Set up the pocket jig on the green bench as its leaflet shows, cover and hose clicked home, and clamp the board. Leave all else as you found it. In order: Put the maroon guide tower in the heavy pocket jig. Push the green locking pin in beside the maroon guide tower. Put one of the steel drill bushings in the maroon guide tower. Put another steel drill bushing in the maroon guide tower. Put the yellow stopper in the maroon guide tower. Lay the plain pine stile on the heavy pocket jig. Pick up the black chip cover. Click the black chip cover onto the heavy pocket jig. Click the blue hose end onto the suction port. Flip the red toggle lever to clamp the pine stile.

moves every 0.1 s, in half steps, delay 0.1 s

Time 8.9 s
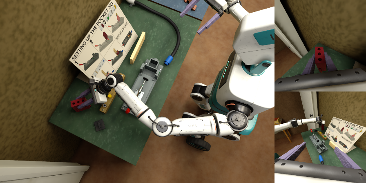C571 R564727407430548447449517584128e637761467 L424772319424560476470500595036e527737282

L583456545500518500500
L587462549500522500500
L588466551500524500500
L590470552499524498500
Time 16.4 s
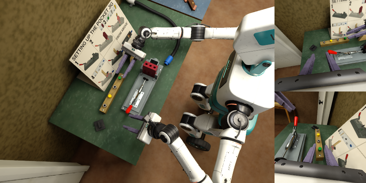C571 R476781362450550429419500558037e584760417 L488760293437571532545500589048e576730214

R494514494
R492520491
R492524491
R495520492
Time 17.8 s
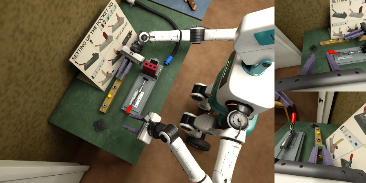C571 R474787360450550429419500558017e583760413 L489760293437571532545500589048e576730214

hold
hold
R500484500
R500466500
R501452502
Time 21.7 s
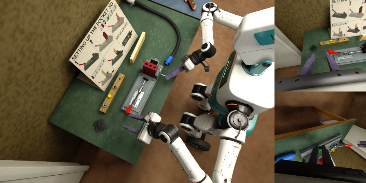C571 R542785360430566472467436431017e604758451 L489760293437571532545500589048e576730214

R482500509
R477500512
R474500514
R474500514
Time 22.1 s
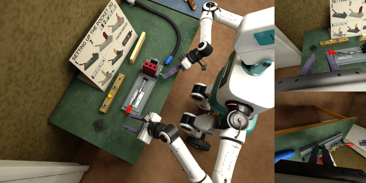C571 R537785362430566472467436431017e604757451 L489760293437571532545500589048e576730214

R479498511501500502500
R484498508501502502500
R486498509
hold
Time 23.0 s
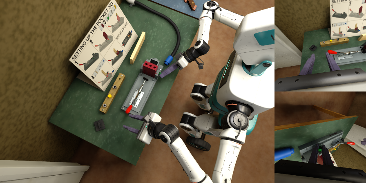C571 R535785364431566472466436431017e605756452 L489760293437571532545500589048e576730214

hold
hold
hold
hold
R518494498 L495500518500502500500
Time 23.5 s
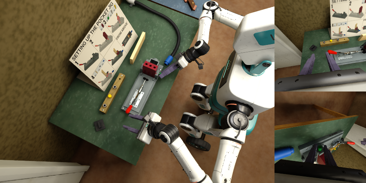C571 R534785364430566472467436431030e605756452 L488760293437571532545500589048e576730214

R532486499 L488500538500504500489
R534474512493506497500 L480502567500508500500
R527466528487516494500 L475506591500512500500
R514460541475528490500 L470512606500516500500
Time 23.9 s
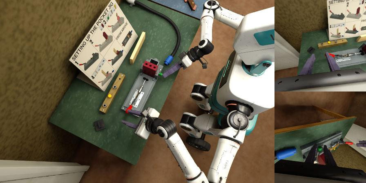C571 R540782364430566472465435433030e606755454 L486760301438571534548500588048e569730218

R501460547464540485500e516498511 L466516608500518500500e420494560
R496462550458544482500e523502514 L465524607500520500500
R497464552456546483500 L463528603501520502500
R501464554457548484500 L465544598501520502500
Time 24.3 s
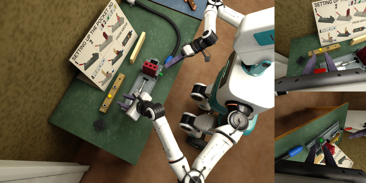C571 R541773374430567475444427462030e611755458 L479764324443571541559500581037e551729231

R505464553459548483500 L466556590501518502500
R508464554457546484500 L471562570500516500500
R510464553457546484500 L474560549500512500500
R512466554458548486500 L482546528501506502500
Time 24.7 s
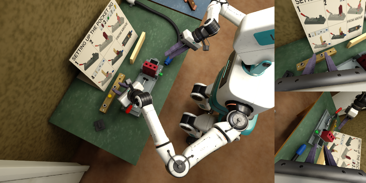C571 R542765386430568478429430509030e616755461 L472775343450571548569500572037e540733244

R514466553458548486500 L490530514
R517468550458548486500 L496514505
R519472549458548486500
R519474549457548487500 L499500498
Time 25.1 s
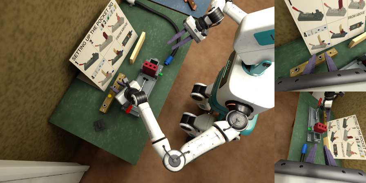C571 R545758397430569481434448554030e622754464 L469782348450571550571500570037e538735247

R517472550457550487500
R515472550459550488500
R509470549460548489500
R507468552463542490500
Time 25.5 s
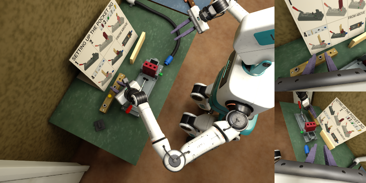C571 R549752408430570485457477587030e627753467 L469782347450571550571500570037e538736247

R505468553470534493500
R502474541483520496500
R501484528494508499500
R500492514
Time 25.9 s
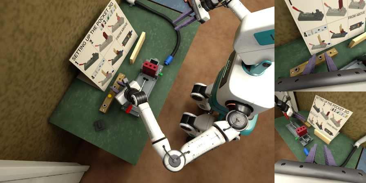C571 R550746418430570486479499598030e631750469 L469782347450571550571500570037e538736247

R500498504
R500500500500500500500
hold
hold
hold
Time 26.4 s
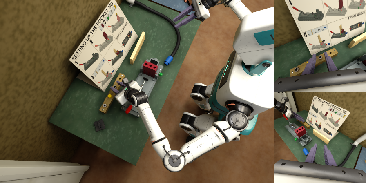C571 R550744420430571487481500598030e632750469 L469782347450571550571500570037e538735247

L498508501
L495516503
L492524505
L492526505
L493522504
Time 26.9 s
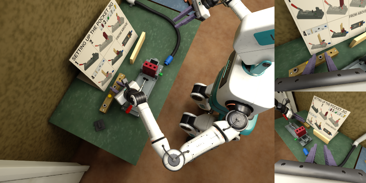C571 R550744420430571487481500598030e632750469 L468785348450571550571500570037e537737248

L496514505
hold
hold
L500500500500500500463
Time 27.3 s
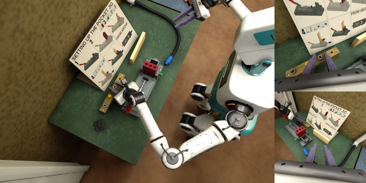C571 R550744420430571487481500598030e632750469 L467789349450571550571500570037e537738249

hold
hold
hold
hold
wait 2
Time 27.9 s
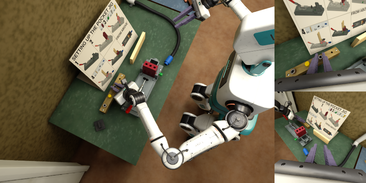C571 R550744420430571487481500598030e632750469 L467789349450571550571500570017e537738249

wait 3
L500484500
L500468500
L500454500
L503446501
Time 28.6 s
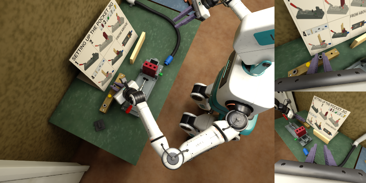C571 R550744420430571487481500598030e632750469 L467784349450571550571500570017e537737249

L515432509498500501500
Re500500500 L529422520495500503500e493464511
L546424532492500505500
L562432542489500505500
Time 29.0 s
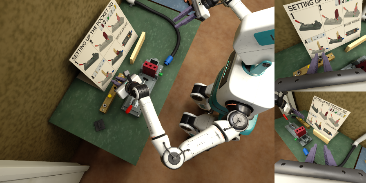C571 R550744420430571487481500598030e632750469 L471769352449571548571503570017e536732250

L570438548487500506500
L576444549487500506500
L579452550488500507500
L580460552487500506500
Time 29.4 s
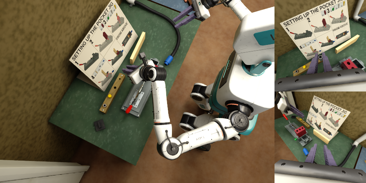C571 R550744420430571487481500598030e632750469 L487756362446573542571513570017e532723259

L583468554489500505500e490450575
R500500500 L585474553489502505500e495452579
L578490545489502502500
L566508537493500500500
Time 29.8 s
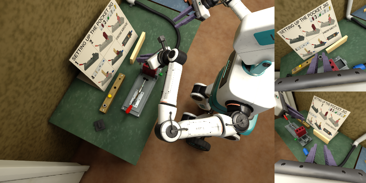C571 R550744420430571487481500598030e632750469 L505750373443574535570522568017e530714275

L539522521496500500500
L516526507
L503524498
L501518497
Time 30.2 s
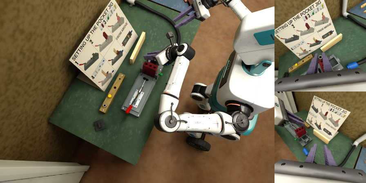C571 R550744420430571487481500598030e632750469 L512754377442575533570524567017e529712284

hold
L499502498
hold
hold
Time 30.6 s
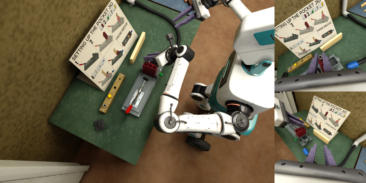C571 R550744420430571487481500598030e632750469 L512756377443575533570524567017e529714283

hold
L499506498501500502500
L498512497
L497516495
L497516495
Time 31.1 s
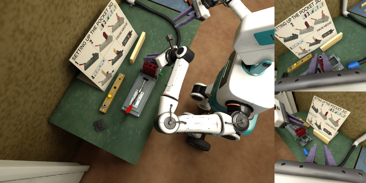C571 R550744420430571487481500598030e632750469 L512757376442574534570524567017e529715282

L497524495
L496530493
L497530492
L497524492498498501500
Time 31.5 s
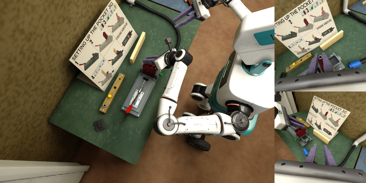C571 R550744420430571487481500598030e632750469 L511762375442574534570524567017e529717281

hold
L500510496
hold
hold
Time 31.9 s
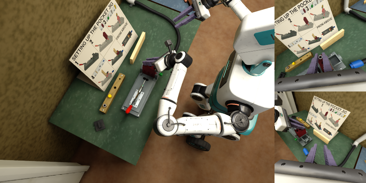C571 R551744420430570487481500598030e632750469 L511764375441574534569525568017e528719281

L499506498499500498510
L500502500499500498508
L500500500
hold
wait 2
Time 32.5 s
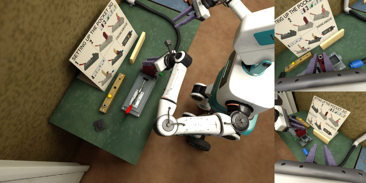C571 R550744420430571487481500598030e632750469 L511764375442574533570525568026e528719281

hold
hold
L506484499
L511468495
L502458485
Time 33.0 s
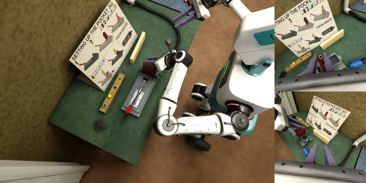C571 R550744420430571487481500598030e632750469 L512762374442574533569525568025e528718281

L484458467502500499511e509478459
L459466446505500497500
L438476431508500497500
L425490422508500497500
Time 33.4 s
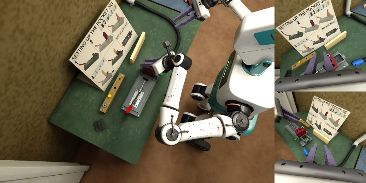C571 R551744420430570486481500598030e632750469 L508754368442574535570523568026e530715272

L422502421510500496500
L422514424510500496500
L422522424510500496500
L424530427510500496500
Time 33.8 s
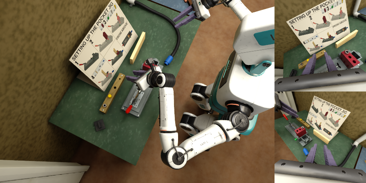C571 R550744420430570486481500598030e632750469 L490755349445573540571515569036e536722251

L425540429508500495500
L427548432508500495500e532518454
L429554436511500495500e527518464
L428558439511500495500
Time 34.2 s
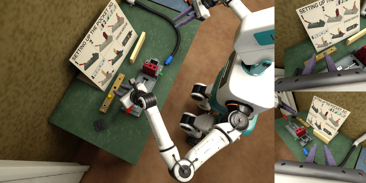C571 R550744420430570486481500598030e632750469 L473764333448572546571507570036e544728239

L433562443508500495500
L441560452505500497500
L453554463503500498500
L467542478
